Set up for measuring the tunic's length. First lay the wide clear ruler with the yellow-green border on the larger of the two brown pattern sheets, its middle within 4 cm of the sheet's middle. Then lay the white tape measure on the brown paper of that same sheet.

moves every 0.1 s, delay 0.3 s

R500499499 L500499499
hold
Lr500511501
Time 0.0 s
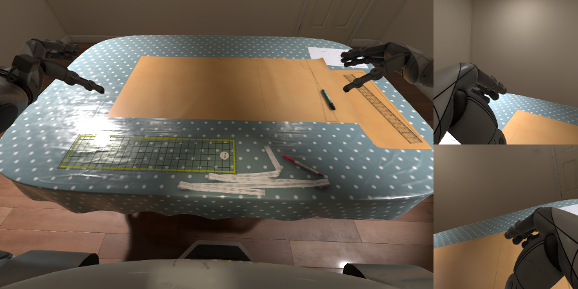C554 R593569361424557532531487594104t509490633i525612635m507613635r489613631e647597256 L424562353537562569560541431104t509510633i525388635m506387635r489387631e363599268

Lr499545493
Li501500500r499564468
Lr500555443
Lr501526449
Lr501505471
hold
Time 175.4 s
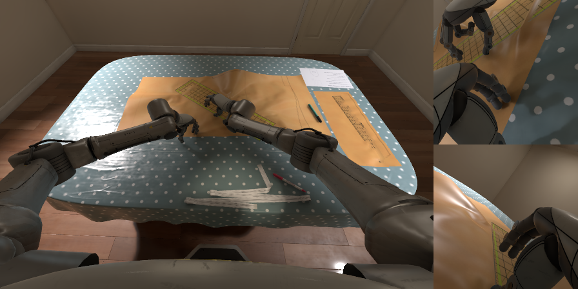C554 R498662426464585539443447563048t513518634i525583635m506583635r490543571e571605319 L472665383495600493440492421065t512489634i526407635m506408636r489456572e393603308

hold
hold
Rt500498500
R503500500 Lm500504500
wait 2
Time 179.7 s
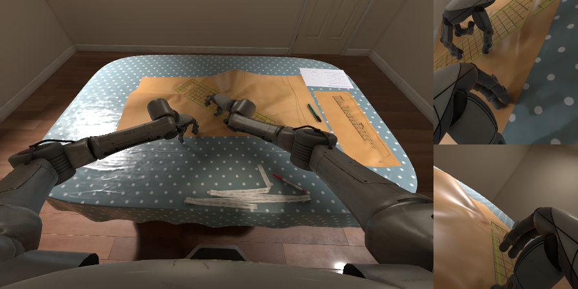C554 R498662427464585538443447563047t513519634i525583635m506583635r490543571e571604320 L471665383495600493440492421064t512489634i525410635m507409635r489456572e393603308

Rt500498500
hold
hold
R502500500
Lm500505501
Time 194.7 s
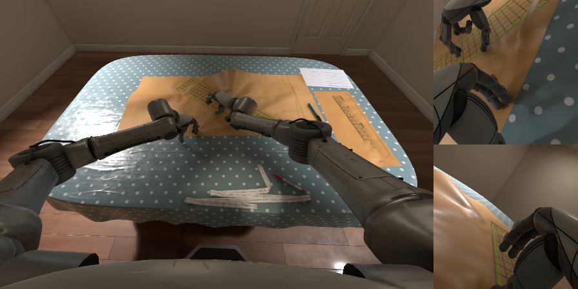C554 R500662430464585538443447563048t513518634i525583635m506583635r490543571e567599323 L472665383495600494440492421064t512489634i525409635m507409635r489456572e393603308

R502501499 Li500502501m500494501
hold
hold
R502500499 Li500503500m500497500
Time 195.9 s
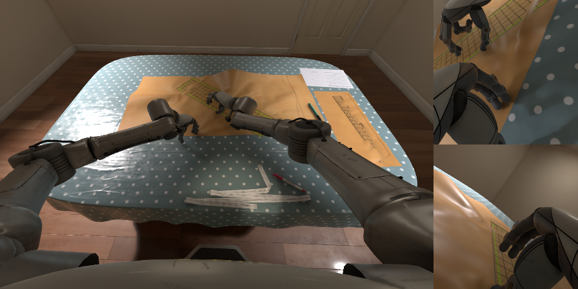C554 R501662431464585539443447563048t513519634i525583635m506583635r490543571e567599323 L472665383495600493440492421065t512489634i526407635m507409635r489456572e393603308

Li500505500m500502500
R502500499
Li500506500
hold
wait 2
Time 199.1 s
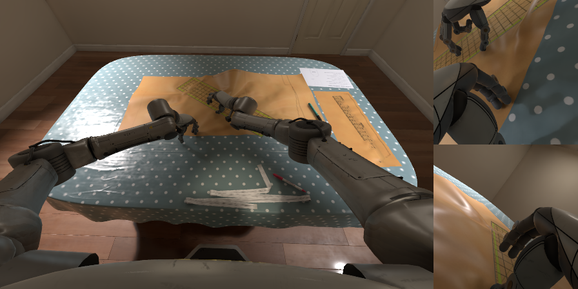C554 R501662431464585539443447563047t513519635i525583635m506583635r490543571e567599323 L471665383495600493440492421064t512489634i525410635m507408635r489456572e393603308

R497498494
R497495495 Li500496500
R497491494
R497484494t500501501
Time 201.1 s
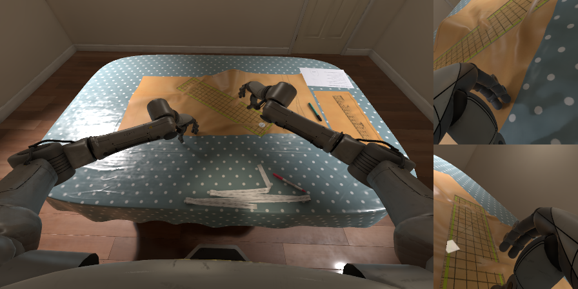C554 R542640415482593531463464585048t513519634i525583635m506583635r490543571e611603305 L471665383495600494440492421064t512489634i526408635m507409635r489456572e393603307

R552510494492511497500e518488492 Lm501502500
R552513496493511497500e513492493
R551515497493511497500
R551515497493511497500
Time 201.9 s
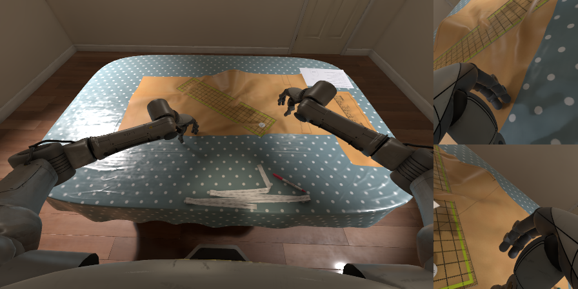C554 R587647409496599515491485598048t513519634i525583635m506583635r490543571e627596295 L471665383495600493440492420064t512489634i526408635m507409635r489456572e393603307

R533509498496507497500 Li501500500
R522505498497505498500 Li500500501
R511502498 Li500500501
R504500499499501499500 Lm500501500
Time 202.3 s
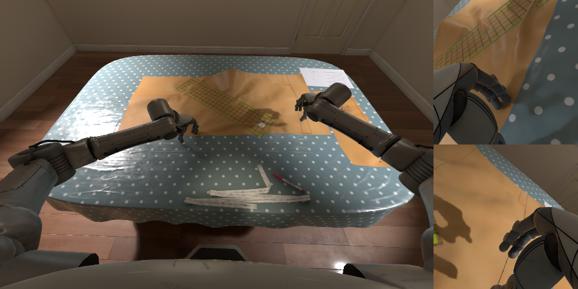C554 R610654406502600505508495600048t513519634i525583635m506583635r490543571e630594293 L471665383495600493440492420064t512489634i526408635m507409635r489456572e393603307

Lm499499500
Li500501499
hold
Lm500499500
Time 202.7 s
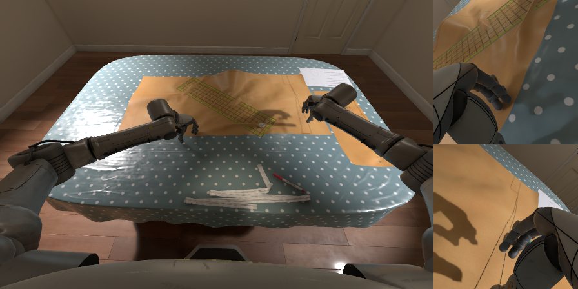C554 R615655406503600503511497599048t513519634i525583635m506583635r490543571e630594293 L471665383495600493440492420064t512489634i525408636m508411635r489456572e393603308

hold
R497499500e499497503 Li501501501
Lm500498501
hold
hold
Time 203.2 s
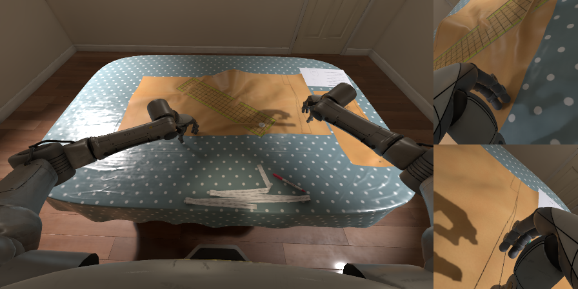C554 R615655406503600502511497599048t513519634i525583635m506583635r490543571e630593294 L471666383495600493440491420064t512489634i525408635m507410635r489456572e393603307

R500503499 Li501502500
R501508499
R501514499 Lm500498500
R501518500
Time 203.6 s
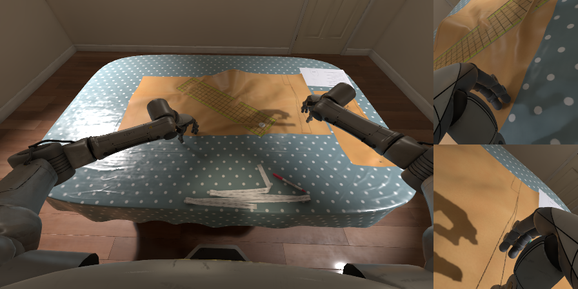C554 R614655406503600502511497599048t513519634i525583635m506583635r490543571e630593294 L471665383495600493440492420064t512489634i525408635m507410635r489456572e393603308

R501519499501501500500 Lm500497500
R501516499 Li501503501m500497501
R500512499
R500508500
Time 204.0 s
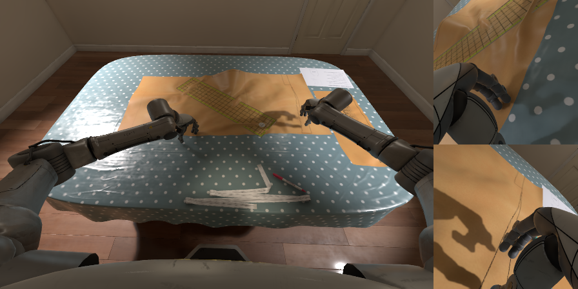C554 R615662406503600502511497599048t513519634i525583635m506583635r490543571e628596294 L471665383495600493440492420064t512489634i526408635m507410635r489456572e393603307

R500505499
R500505499
R500505498 L499505497
R499505496 L499505496498501501500
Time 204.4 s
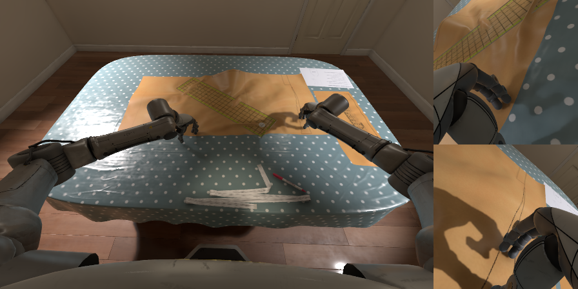C554 R615666407503600503512497599048t513518634i525583635m506583635r490543571e626599294 L471665383495600493440492420065t512489634i526408636m507409636r489456572e393603308

R499505493 L499505494
R499504490500501500500 L499505493i500505499
R498504487 L498504491498501501500
R498504485501501500500t499494501 L497504490498502502500
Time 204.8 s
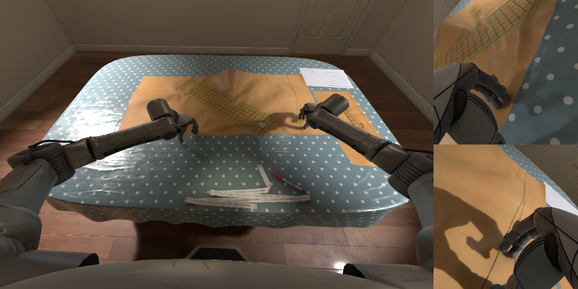C554 R615666406503600503511497599045t514521634i525583635m506583635r490543571e627599293 L471665383495600493440492421065t512489634i526407636m507408635r489456572e393603307

R498504484501501500500t499492501 L497504489i500500501
R499504484500502500500t498491501 L497504489498502501500i500497500m500503500
R499504484t498490501 L497504489i500497500
R499504485500501500500t498489501 L498504490m501505501
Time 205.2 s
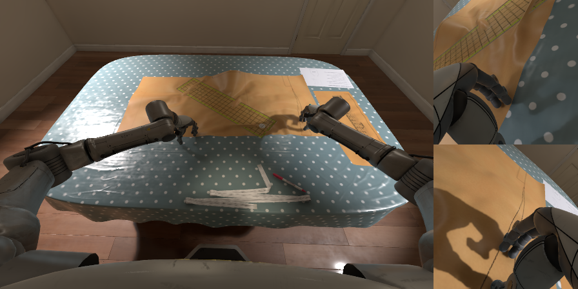C554 R615666401503600503513496599042t514524633i525583635m506583635r490543571e629600290 L470665380494600494439491422064t512489634i526412635m506405635r489456572e391603306

R499504486500501500500t498489501 L498503491498501501500i500497500m501505501
R499504488t498489501 L498503492m501506501
R499505490t498489501 L498503494498501501500i500499500
R500505493500501500500 L499503495
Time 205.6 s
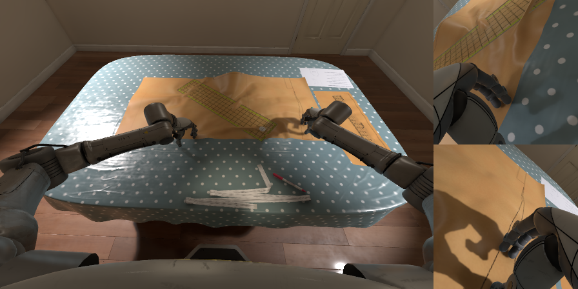C554 R614666396503600503515497599045t514521634i525583635m506583635r490543571e632601285 L470665377494600494437491422065t512489634i526410635m506406635r489456572e389603304

R500505495 Lm501504500
hold
hold
L499503497m500503501
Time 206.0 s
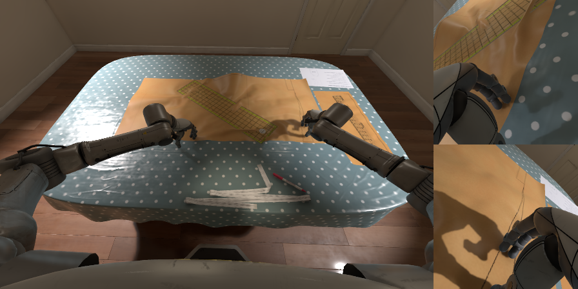C554 R614666393503600503516497599048t513519634i525583635m506583635r490543571e633601283 L469665376494600493437491423064t512489634i526409635m507409635r489456572e388603304

R500504497
R500503497 L499501497
R500498497t498487499i500504500m500504500 L499496498
R500490496t498486499i500505500m500506500 L498489498
R500479495t499492499e508488499 L496478499500500500500m500500499
R499470493501499499500t501504500 L493468498m500498499
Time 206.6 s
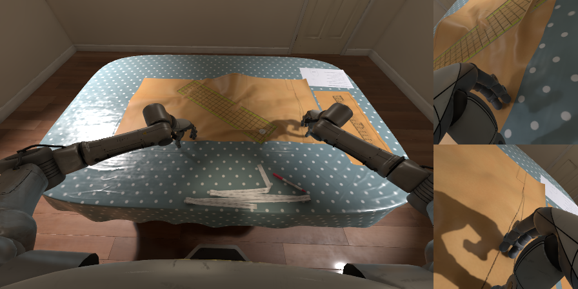C554 R614666393503600502516497599051t513516635i525583635m506583635r490543571e634601282 L469665375494600493437490423064t512489634i526409635m507410636r489456572e388602304

R497467487502496499500t501508500 L486465496502499499500m500497499
R494469480503492498500 L477468493505497498500m500498500
R493475472504488496500 L466473489508495497500
R490482465506483494500 L456478486511493496500
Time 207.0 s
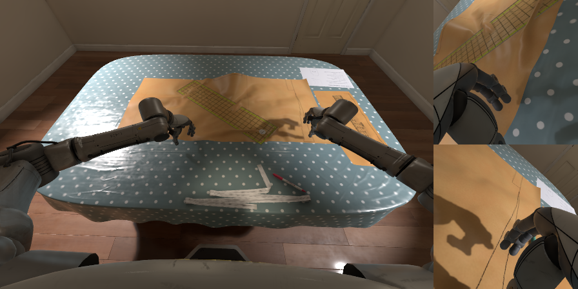C554 R614659391504600503516496599066t511506634i525588635m506589635r490543571e637597280 L467657375494600493437490423063t512489634i526409635m507411635r489456572e385598304

R488488459508479493500 L450482484513491495500
R487490456508478493500 L447484482514491494500e464491443
R487491456508477493500 L447485482514491494500
R487492456509477493500 L447486482514491495500
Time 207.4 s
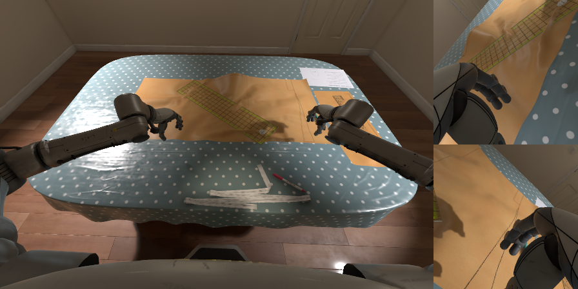C554 R611648381509599511498489599059t512513634i525588635m506589635r490543571e645590270 L454645372498600504442502419064t512489634i526409635m507409635r489456572e372593292

R488493456509477493500 L447487482514490495500
R488494455508477493500 L447487482515490495500
R488496456508477493500 L447487483515491495500
R488500455508477492500 L447487483515491495500
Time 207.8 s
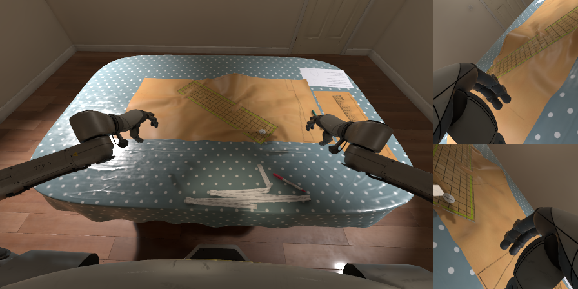C554 R606643364514595528464479591059t512513634i525588635m506589635r490543571e653584253 L432638366505597524455524414064t512489634i526409635m507409635r489456572e358589267

R489504454509477492500 L447487483515490495500
R489508454509477493500 L447487483515490495500
R489510454508477493500 L446487483515490495500
R489510454508477493500 L446488483515489495500
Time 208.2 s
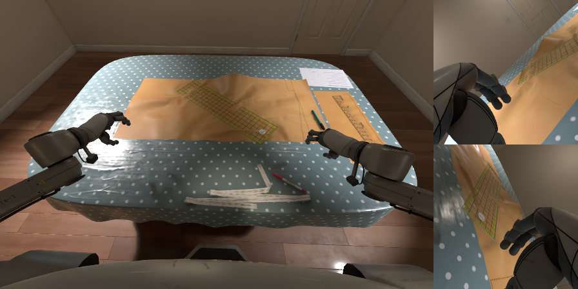C554 R601641346513589544434474571059t512513634i525588635m506589635r490543571e657577236 L410631360508589545469545416064t512489634i526409635m507409635r489456572e355592240

R490510455509477492500 L448489483514489495500
R490510455509477492500 L453489484513491496500
R491510457508478493500 L462491487511493497500
R491509460507480494500 L474495491508494498500
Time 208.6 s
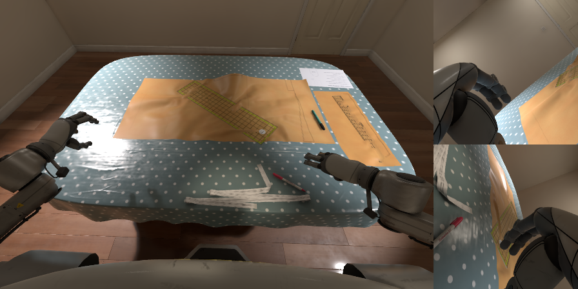C554 R595644327505581558412476541059t512513634i525588635m506589635r490543571e656576220 L388624355508576564485564425064t512489634i526409635m507409635r489456572e363603219

R493508468506484495500 L485498495504496499500
R496505478504488496500 L494499498
R498503488502493498500
R499501495
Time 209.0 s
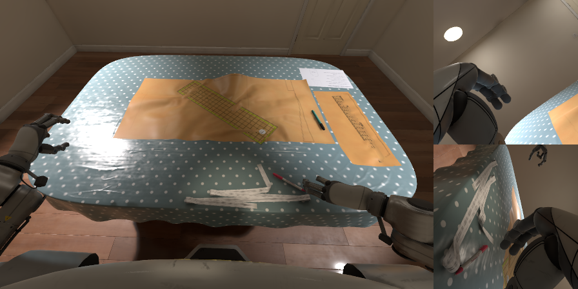C554 R590648308492572569401484506059t512513634i525588635m506589635r490543571e653574206 L371620350504565576497576435064t512489634i526409635m507409635r489456572e373612210

hold
hold
hold
hold
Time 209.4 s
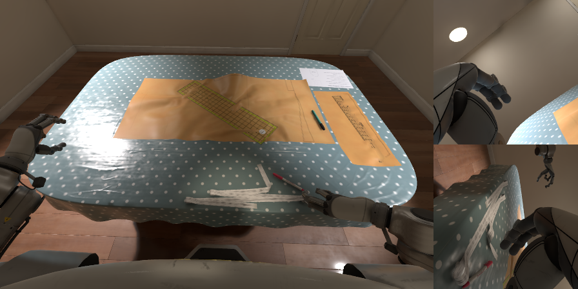C554 R589649304488570570401486497059t512513634i525588635m506589635r490543571e653574204 L370619350503565576497576436064t512489634i526409635m507409635r489456572e373613210

hold
R501501500
hold
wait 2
R500504501
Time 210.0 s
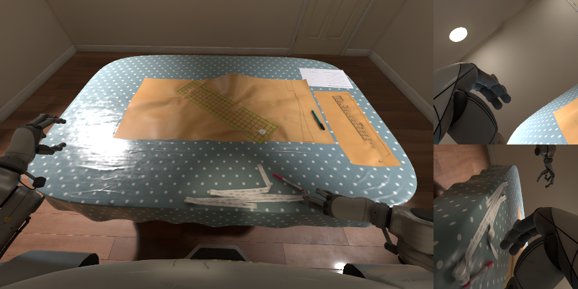C554 R589649304488571570401486497059t512513634i525588635m506589635r490543571e653574205 L370619350503565576497576436064t512489634i526409635m507409635r489456572e373613210

R499509503
R498517505
R497523507
R497525507
R497523506
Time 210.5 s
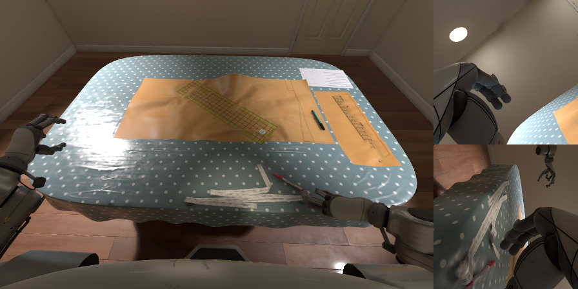C554 R589651304488571570401486497059t512513634i525588635m506589635r490543571e652576205 L370619350503565576497576436064t512489634i526409635m507409635r489456572e373613210

R498519503
R499514501
R500510499
R501506499
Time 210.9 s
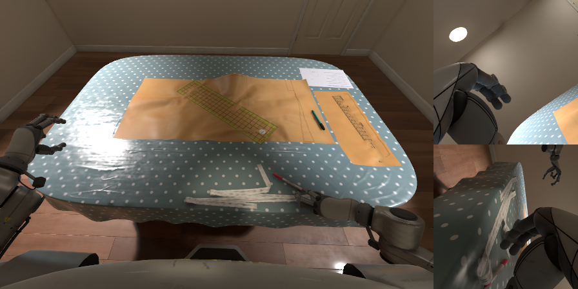C554 R587661307488570570401486497059t512513634i525588635m506589635r490543571e650586208 L370619350503565576497576435064t512489634i526409635m507409635r489456572e373613210

hold
hold
Rt500501501
Rt500502500i500498500m500498500
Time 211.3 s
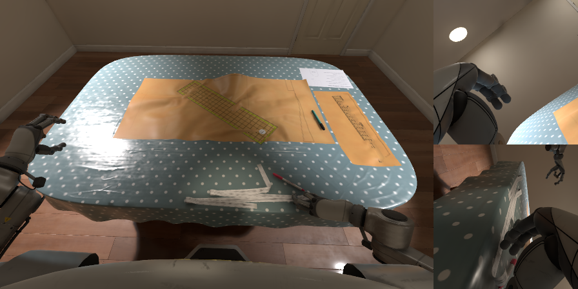C554 R587666308488570570401487497059t512513634i525588635m506589635r490543571e649589209 L370620350503565576497576436064t512489634i526409635m507409635r489456572e373613210

Rt501505500i500495500m500495500
hold
Rt501505500i500495500m500495500
Ri500496500m500495500
Rt501505500i500496500m500495500
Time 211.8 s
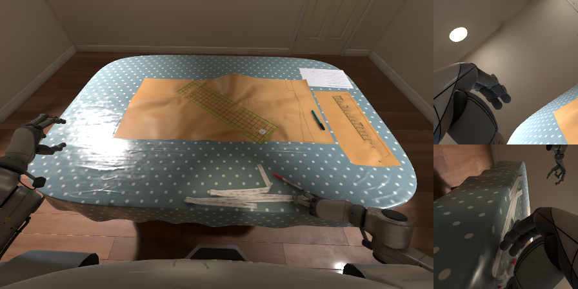C554 R588666308488570570401487497054t513514634i525584635m506585635r490543571e649589209 L370619350503565576497576436064t512489634i526409635m507409635r489456572e373613210

Rt501505500i500496500m500495500
Rt501505500i501496500m500495500
Rt501505500i501496500m500495500
Rt501505500i501496500m500495500
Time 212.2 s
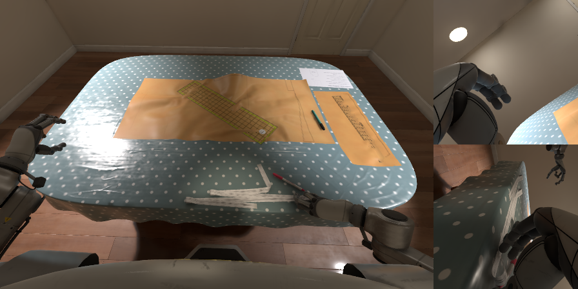C554 R587666308488570570401487497047t513516634i525580635m506579635r490543571e649589209 L370619350503565576497576436064t512489634i526409635m507409635r489456572e373613210

Rt501505500i500495500m500495500
Rt501504500m500495500
Rt501504500i500495500m500495500
Rt501504500i501494500m501495500
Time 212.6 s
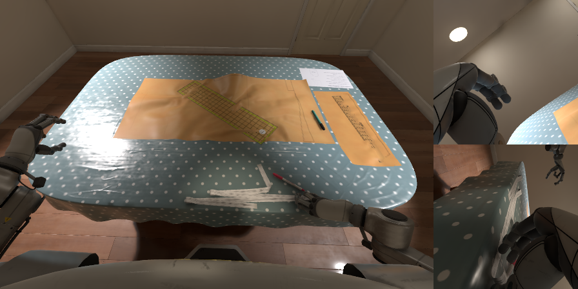C554 R587666308488570570401486497038t514521634i525579636m506573635r490543571e649589209 L370620350503565576497576436064t512489634i526409635m507409635r489456572e373613210

Rt501504500i501494500m501495500
Rt501504500i501493499m500495500
Rt501504500i500492499m500495500
Rt501504500i500492499m500494500
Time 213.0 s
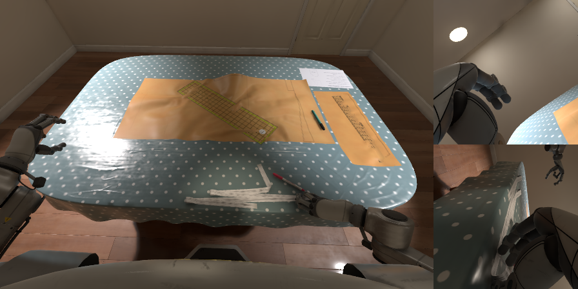C554 R587666308488570570401486497030t515526634i525577636m507567635r490543571e649589209 L370620350503564576497576436064t512489634i526409635m507409635r489456572e373613210

Rt501504500m500495500
Rt501504500i501492499m500494499
Rt501504500m500494499
Rt501504500i501492499m500495500
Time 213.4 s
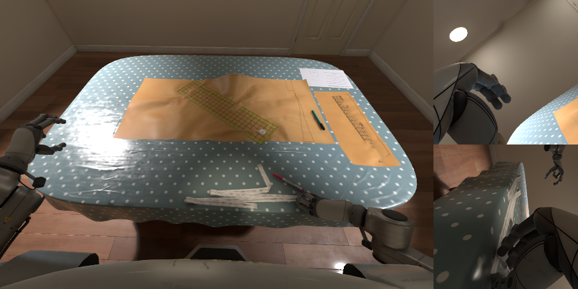C554 R587666308487570570401486497022t515530634i525574636m507561636r490543571e649589209 L370620350503564576497576436064t512489634i526409635m507409635r489456572e373613210

Rt501504500i500492499m500496500
Rt501504500i500492499m500496500
Rt501504500i500491499
Rt501504500i500491499
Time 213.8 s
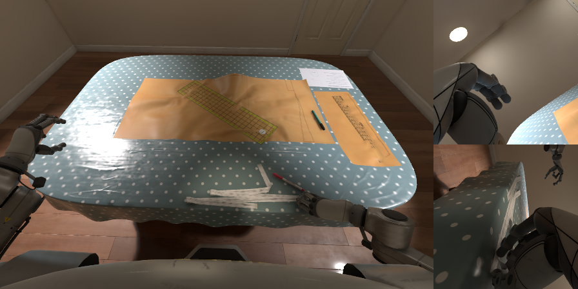C554 R587666308487570570401485497013t516534634i526573636m507554635r490543571e649589209 L370620350503564576497576436064t512489634i526409635m507409635r489456572e373613210

Rt501504500i500490499
Rt501504500i500489498
Rt501505500i500488498
Rt501505500i500488498
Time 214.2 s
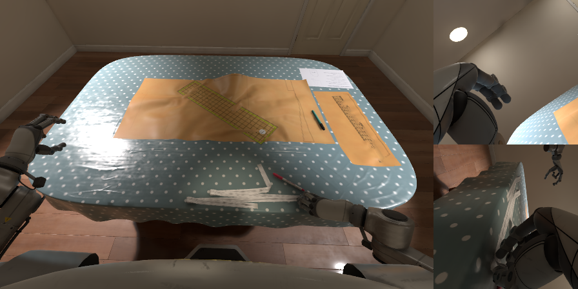C554 R587666308487570570401485497006t516538634i525570637m507552635r490543571e649589209 L370620350503564576497576436064t512489634i526409635m507409635r489456572e373613210

Rt501506500
R503504500t501507499i500489498
Rt501507499i500488498
Rt501505500i500489498
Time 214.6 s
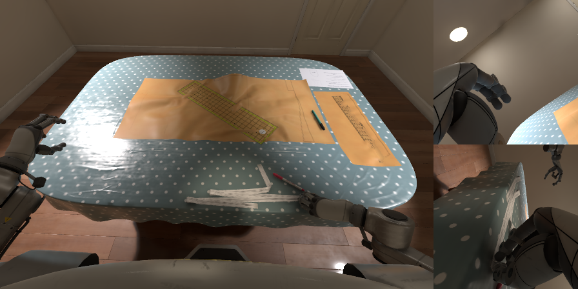C554 R587665308487570570401485496002t517540635i526565637m507553636r490543571e649589209 L370620350503564576497576436064t512489634i526409635m507409635r489456572e373613210

Rt501505499i499492498
Rt502516495i498488496m498491496r500500498
Rt503526489i496484494m498486492r500500497
Rt504533485i496483493m497482490r500500497
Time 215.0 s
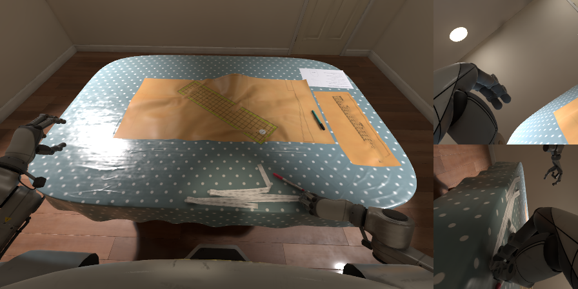C554 R587665308487570570401485497000t517543636i526559637m508555637r490543571e650589209 L370620350503564576497576436064t512489634i526409635m507409635r489456572e373613210

Rt504532485r500500497
Rt504532485m501488493r500500497
Rt504532485r500500497
R503504500t504531485r500500497
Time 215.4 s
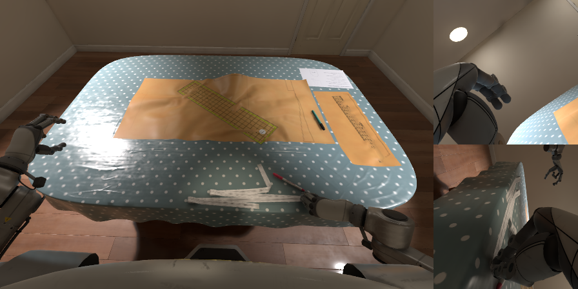C554 R587665308487570570401486497000t517544635i525556636m505550635r490543568e649589209 L370620350503564576497576436064t512489634i526409635m507409635r489456572e373613210

Rt504531485r500501497
Rt504531486r500501497
Rt504531486r500501497
R503503500t504531486
Rt504531486r499501498
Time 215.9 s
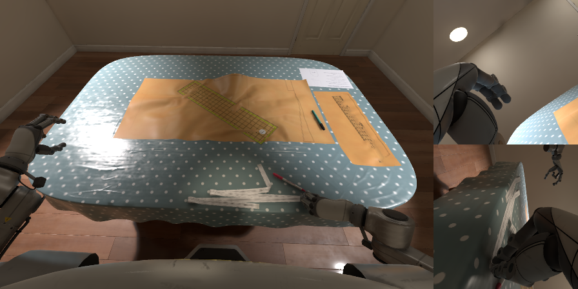C554 R587665308487570570401486497000t517545635i526556636m506551635r490544563e650589209 L370620350503564576497576436064t512489634i526409635m507409635r489456572e373613210

Rt504531486
Rt504531486r499502499
Rt504531486
R503502500t504531486r500501500
Rt504531486
Rt504531486
Rt504531486
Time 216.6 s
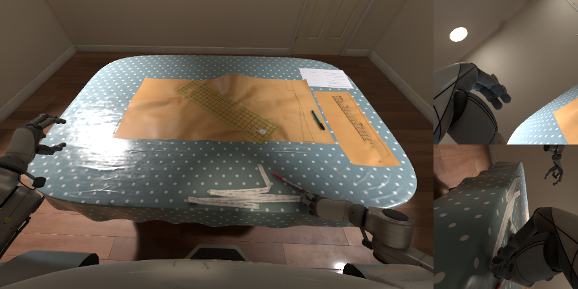C554 R587665308487570570401486497000t518545635i526556636m506551635r488546560e650589209 L370620350503564576497576436064t512489634i526409635m507409635r489456572e373613210

Rt504531486
Rt504531486
Rt504531486
Rt504531486
Rt504531486
R502501499t504531486
R501499499t504531486
R499495500t504531486
R495488500t504531486
R492482501t503524490i496487495m499490494
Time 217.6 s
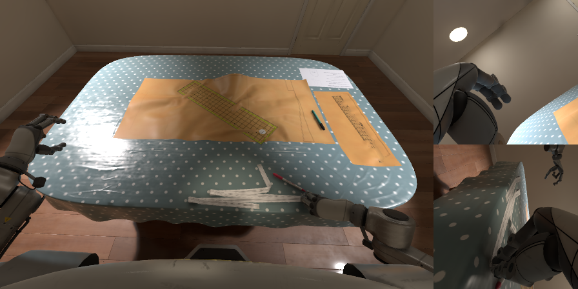C554 R587665308488571570401486497000t518545635i526556636m506551635r489547560e650588209 L370619350503565576497576436064t512489634i526409635m507409635r489456572e373613210

R488475503501500499500t502516495i497491497m500494497
R484469507502499499500t502516495
R480465512503499500500t502516494
R478463516504499500500t502516494m499493496
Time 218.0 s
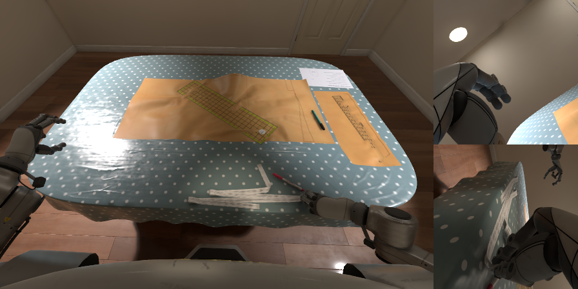C554 R585661308488571570401486497000t518545635i527556636m506551635r489547560e651585210 L370619350503565576497576436064t512489634i526409635m507409635r489456572e373613210

R475461519506499499500t502519493i497489496m498492495
R474459522507498498500t502518493i497490496
R473459524507498499500t502521492i496489496m499491495
R473459524506498499500t503524490i496488495m500490494
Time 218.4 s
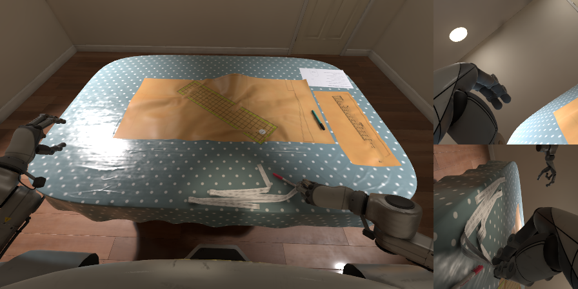C554 R577646313488568572401488496000t517544635i527556636m507551636r489547560e655578218 L370619350503565576497576436064t512489634i526409635m507409635r489456572e373613210

R473458524506498499500t503526489i495486494m500489493
R473458524507498499500t503529487i495485493m500487492
R472458523507499499500t504531486i495483493m499486492
R472458523507499499500t504531486
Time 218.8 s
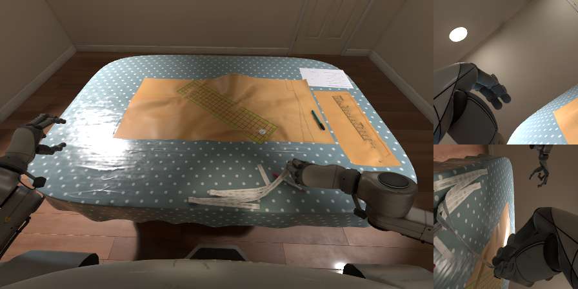C554 R566629324489561578401491492000t518545635i526556636m505551635r489547560e658571235 L370619350503565576497576435064t512489634i526409635m507409635r489456572e373613210

R473458524507498498500t504531486
R473458524506498498500t504530486i492486494e489476548
R473458523506498499500t504531485e488469547
R472458523507498499500t504531486e485470544
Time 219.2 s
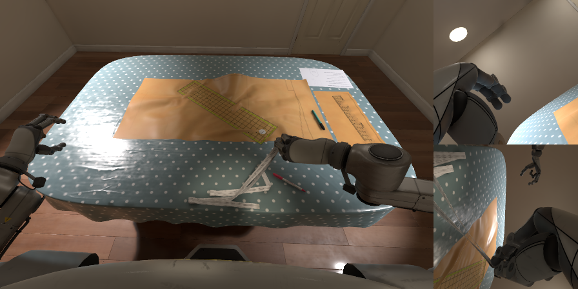C554 R554611335489554584401494490000t518546635i530554636m507552636r489547560e657563255 L370619350503565576497576435064t512489634i526409635m507409635r489456572e373613209

R472458522507498499500t503528488i494487495m498486492e484476540
R471458521507498500500t503525489i495488495m498487493e483481537
R469458519507498501500t503528487i494486494m498485491
R468459517507497501500t504531485i494485493m498484490
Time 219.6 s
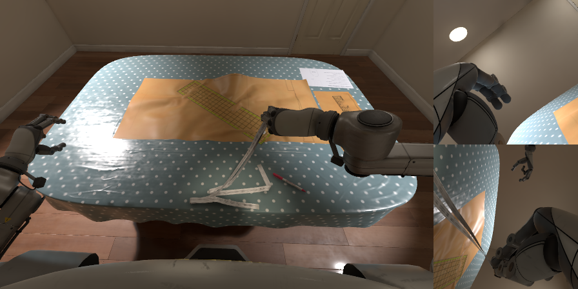C554 R543593346488546588401498487000t518546635i528555636m507553636r489547560e652551274 L370620349503565576497576435064t512489634i526409635m507409635r489456572e373613209

R468459515507497501500t504530485
R468459514507497502500t504530486i494484493
R467459514507497502500t504530486
R467459515508497502500t504530486i492486494
